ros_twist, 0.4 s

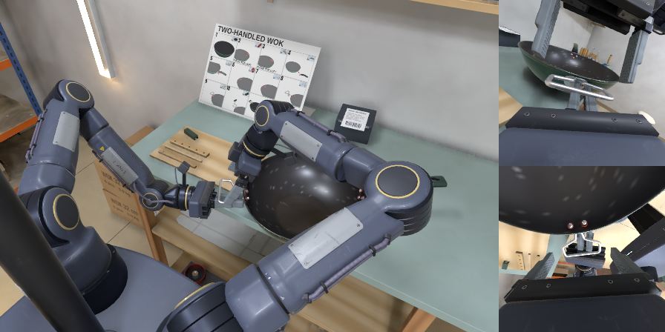R 418 5 124, -23 39 -89, -88 -47 2, 110. L 416 -18 67, 42 -91 -1, -87 -41 26, 7. Base. Camera -97 -351 746, 64 38 -67, 51 -86 0

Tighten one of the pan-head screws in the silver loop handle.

right_twist: {linear: {x: 0.013, y: -0.048, z: 0.006}, angular: {x: 0.09, y: 0.61, z: -0.73}}
right_gripper: {position: 0.046}
left_twist: {linear: {x: 0.000, y: 0.000, z: 0.000}, angular: {x: 0.00, y: 0.00, z: 0.00}}
left_gripper: {position: 0.005}
cmd_vel: {linear: {x: 0.000, y: 0.000}, angular: {z: 0.000}}
